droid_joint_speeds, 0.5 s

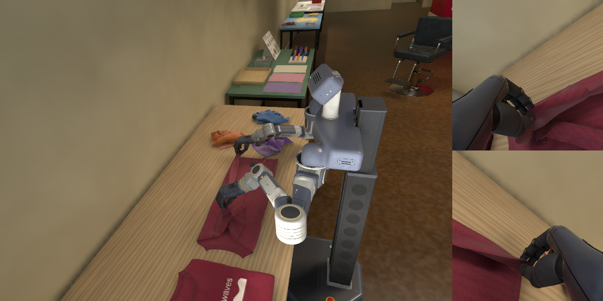R joints 75 51 -92 120 17 -64 44, 506 -229 871, 34 0 -94, 94 0 34, 0, tips 16 41 123, 21 57 126, 4 56 125, -13 50 122, -28 52 110. L joints 78 94 -95 136 38 -70 81, 427 262 933, 24 5 -97, -95 -19 -24, 0, tips 15 -42 122, 21 -56 125, 4 -56 124, -12 -52 121, -28 -53 109. Torso joints 498. Base. Camera 70 1124 1801, 30 -79 -54, -95 -30 -9

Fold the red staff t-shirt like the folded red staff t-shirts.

[0.21, -0.13, -0.22, 0.05, -0.22, 0.16, 0.00, 1.00, 0.000, 0.000, 0.000, 0.000, 0.000, 0.000, 0.000, 0.000, 0.000, 0.000, 0.000, 0.000, 0.000, 0.000, 0.000, -0.06, -0.26, -0.46, 0.16, -0.63, -0.34, 0.38, 1.00, 0.000, 0.000, 0.000, 0.000, 0.000, 0.000, 0.000, 0.000, 0.000, 0.000, 0.000, 0.000, 0.000, 0.000, 0.000, 0.003, 0.000, 0.000, 0.000]
